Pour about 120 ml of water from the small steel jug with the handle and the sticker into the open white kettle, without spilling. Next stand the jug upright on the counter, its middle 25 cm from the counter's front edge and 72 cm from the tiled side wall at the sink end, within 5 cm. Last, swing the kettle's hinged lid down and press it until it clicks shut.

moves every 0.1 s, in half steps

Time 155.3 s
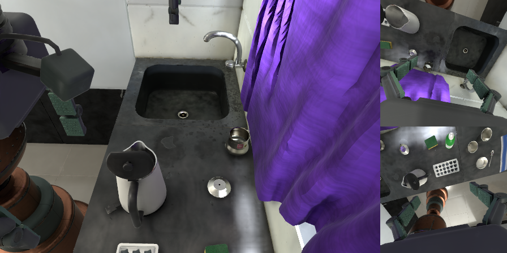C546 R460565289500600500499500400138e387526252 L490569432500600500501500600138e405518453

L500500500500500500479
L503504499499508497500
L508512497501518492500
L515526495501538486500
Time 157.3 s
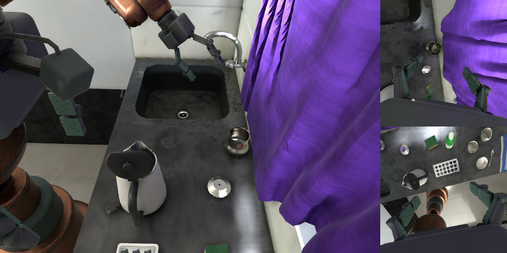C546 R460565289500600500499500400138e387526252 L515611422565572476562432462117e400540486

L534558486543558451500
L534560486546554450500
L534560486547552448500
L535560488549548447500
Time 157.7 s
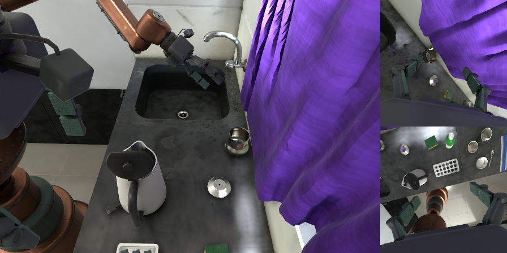C546 R460565289500600500499500400138e387526252 L521622419576558471521436426117e402554489

L535560488550544445500
L535558488553540444500
L535558488554538442500
L534556490555534442500
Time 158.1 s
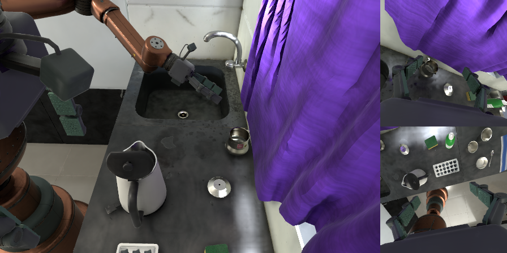C546 R460565289500600500499500400138e387526252 L528632416585541466481464409117e404577490

L533556492552532445500
L528546494545526453500
L520538499534520464500
L513524501520512478500
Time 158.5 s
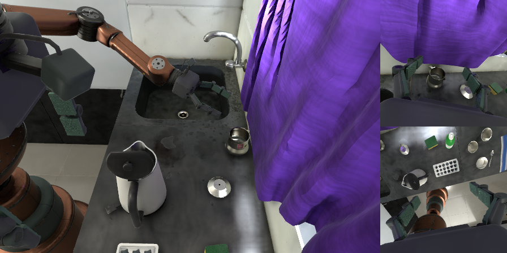C546 R460565289500600500499500400138e387526252 L532640415588528462461497408117e402602487

L506512502509504488500
hold
hold
hold
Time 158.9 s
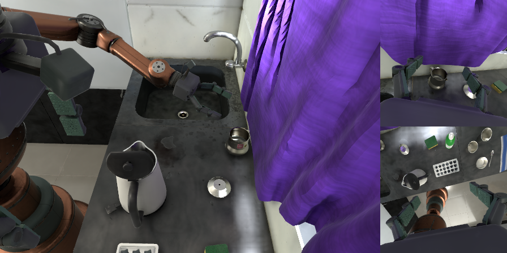C546 R460565289500600500499500400138e387526252 L533641415589526462460500408117e401608486

hold
R500502500 L500500500
R500510500e510524496 L500510500e500512500
R500526500e518554492 L500526500e502526501
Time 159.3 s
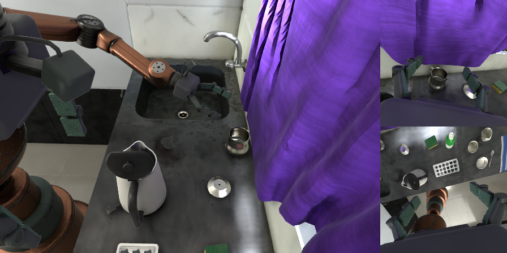C546 R460566290500600500499500400138e387527251 L533642415589526462460500408117e401609485

R500544500e523580490 L500546500e503542503
R503560499e524592488 L500560500e503556503
R503566499e522592487 L500566500e502562501
R500556500e518578492 L500556500e503554503
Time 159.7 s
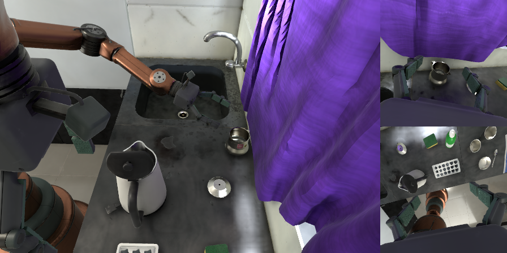C546 R461577289500600500499500400138e391542249 L533653415589526462460500408117e401618486

R498552499e517574494 L500552500e505550504
R497548501e515568495 L500548500e505546509
R500550500e513566494 L499550502e505546509
R500546500e508556497 L500544500e507542509
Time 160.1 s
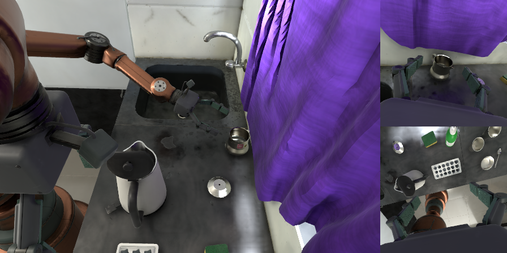C546 R461586289500600500499500400138e394555248 L533663415589526462460500408117e402627487

R497538501e507548499 L498536499e508532512
R496524500e504534500 L498522499e508520512
R496508500 Le505508509
L498498499
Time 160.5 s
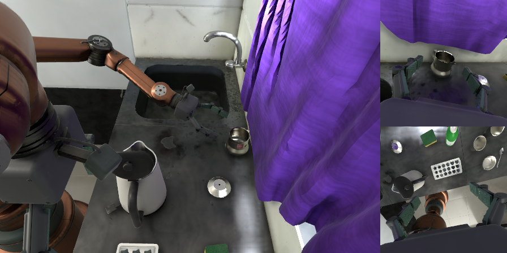C546 R461590289500600500499500400138e395562247 L533667415589526462460500408117e403631489

L498496499
hold
hold
hold
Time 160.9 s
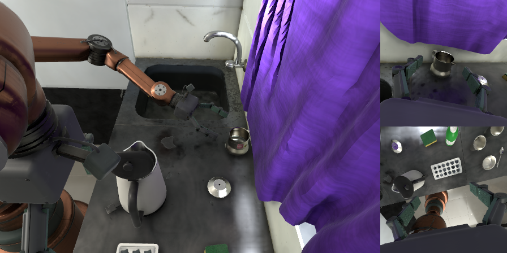C546 R460590289500600500499500400138e395562247 L533666415589526462460500408117e404631489

L508510497500502500500
L516520491
L533536483500502500500
L543546478500502500500
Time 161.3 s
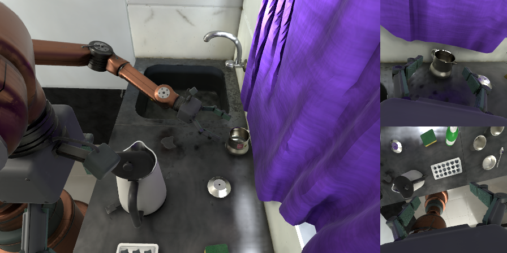C546 R460590289500600500499500400138e395562247 L537670413588526460459500409117e404636485

L548544478500502500500
L547538480
L547528480
L545524479
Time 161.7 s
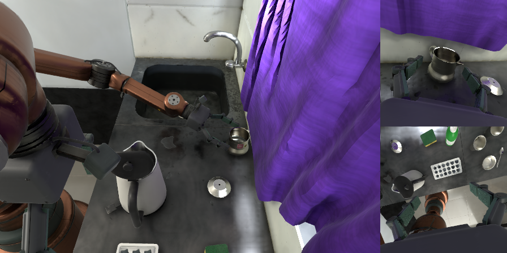C546 R460590289500600500499500400138e395562247 L546677409588526459458500409117e407648471

L540516480
L533514483
L519508490
hold
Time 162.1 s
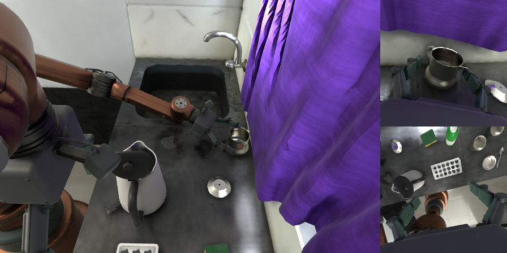C546 R460590289500600500499500400138e395562247 L551679407588526460458500409117e410652459

hold
L500498500500500500460
L500498500500500500460
L500500500500500500460
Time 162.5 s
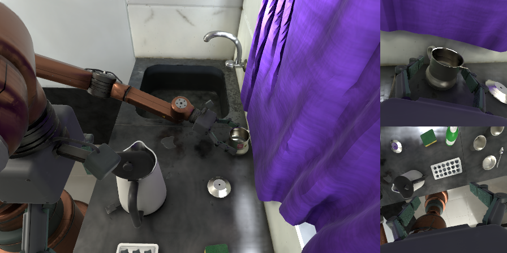C546 R460590289500600500499500400138e395562247 L551679407588526460458500409107e410652458

L500500500500500500460
L498500499500500500460
L498498499500500500460
L500498500500500500460
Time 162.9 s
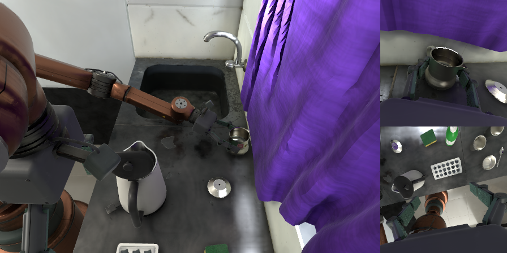C546 R460590289500600500499500400138e395562247 L551679406588526460458500409081e410652458

L499500502500500500490
L499500502500500500490
L499502502500500500490
hold
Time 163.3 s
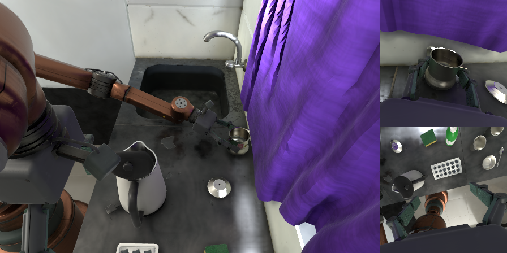C546 R460590289500600500499500400138e395562247 L551679406588526460458500409079e410652458

hold
hold
L493490497
L486474492
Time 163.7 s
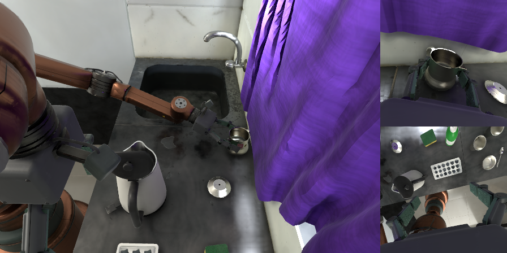C546 R460590289500600500499500400138e395562247 L551678406588526460458500409077e410652459

L474454483500500500500
L462436476501500498490
L452414470501502496490
L440410467504502495490
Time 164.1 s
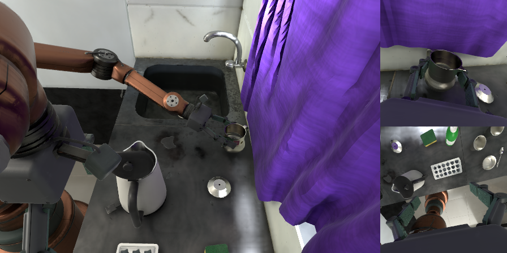C546 R460590289500600500499500400138e395562247 L544666402588525460459502409075e412637472

L434410467506500491500
L430410465507500488500
L431410462510500487500
L430406459510500487500
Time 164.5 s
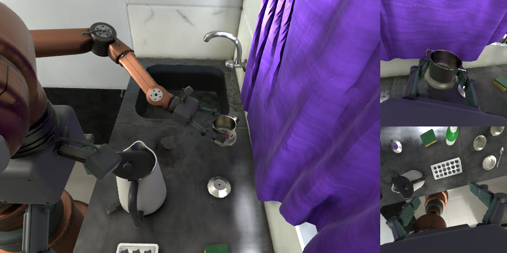C546 R460590290500600500499500400138e395562247 L531651396590520462459509409075e414615481

L431404457510500487500
L431404457510500485500
L432404455509500484500
L430408455509500482500
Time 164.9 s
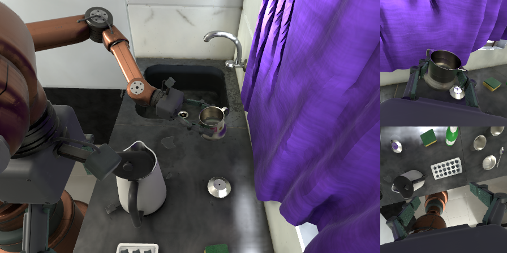C546 R460590289500600500499500400138e395562248 L519635389592515464461517409075e413601484

L423414450512500481500
L418422448513500477500
L410436445516500476500
L405452441517500473500
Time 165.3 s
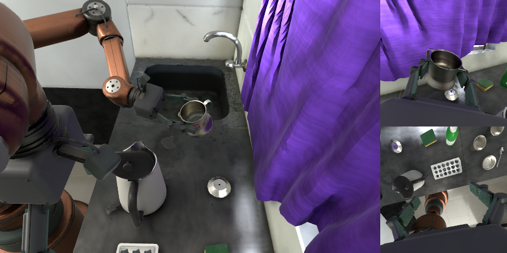C546 R460590289500600500499500400138e395562247 L504624380593507465465530411075e414594483

L401468436519500469500
L401480436520500467500
L407488441519502469500e527520455
L419490448516502472500e525518454
